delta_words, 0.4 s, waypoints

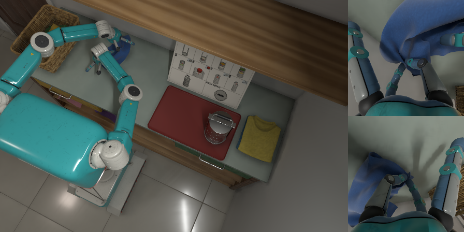R -428 1296 811, -27 91 31, -61 -41 68, 0, tips 0 -6 122, 95 0 109, 0 7 122, -95 0 109. L -322 1262 939, 17 90 40, -37 44 -82, 0, tips 0 6 122, 96 0 108, 0 -8 122, -96 0 109. Base. Camera 1330, 0 94 34, 100 0 0

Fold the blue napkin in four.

R right 0 open 17t500493501i501500498m500511499r499500498 L right 0 close 1t500496498i500500500m500506497r500500500
